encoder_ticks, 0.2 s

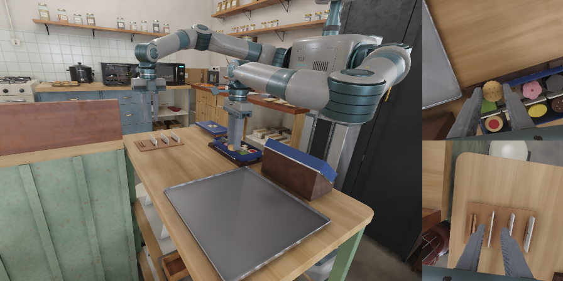R joints 106 27 -124 66 114 -72 119, 755 -267 112, 0 0 -100, -100 -4 0, 30. L joints 78 21 -83 110 80 -96 81, 524 27 67, 0 0 -100, -12 -99 0, 38. Torso joints 680. Base. Camera 950 603 345, -47 -81 -35, -87 48 5
3249,2352,636,2797,3350,1226,3400,30,2938,2285,1105,3302,2959,950,2971,38,680,0,0,2048

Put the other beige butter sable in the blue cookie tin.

3249,2352,636,2797,3350,1226,3400,30,2930,2249,1107,3327,2955,936,3126,36,680,0,0,2048
